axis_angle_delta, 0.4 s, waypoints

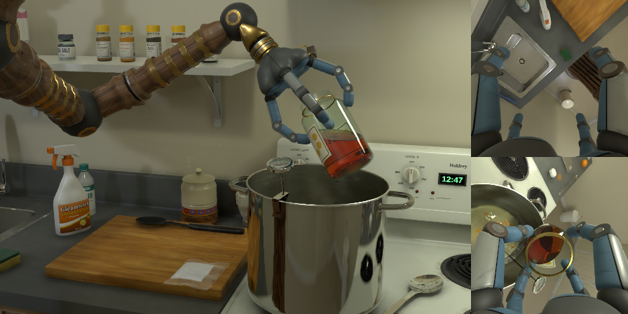R 518 -717 423, -20 -71 -68, -95 -4 32, 90, tips 0 -57 179, 56 3 178, -2 53 178, -56 -1 179. L 589 198 545, 0 0 -100, 0 -100 0, 195, tips 0 110 179, 110 0 179, 0 -110 179, -110 0 179. Camera -671 -892 651, 92 29 -25, 29 -96 -1

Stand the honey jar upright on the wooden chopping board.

right position: 3.5 9.2 1.6; rotation: 0.69 -0.72 -0.06 5.5; gripper: 7.5; thumb: 0.0 2.8 -0.9; index: -3.2 -0.3 -1.2; middle: 0.2 -3.2 -1.2; ring: 3.6 0.2 -1.3
left position: 0.0 0.3 0.0; rotation: -0.83 -0.56 -0.05 0.1
